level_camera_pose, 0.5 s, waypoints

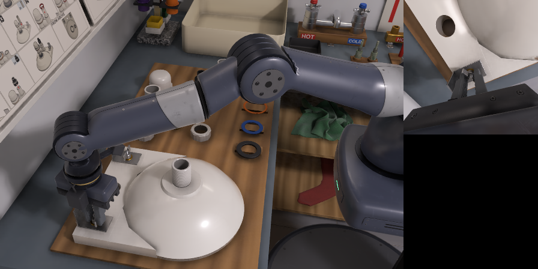R -211 676 521, 0 100 0, 94 0 -35, 17. Base. Camera 1494, 1 65 76, 100 -2 0
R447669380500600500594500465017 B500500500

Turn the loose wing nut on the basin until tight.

R447669380500600501593500464032
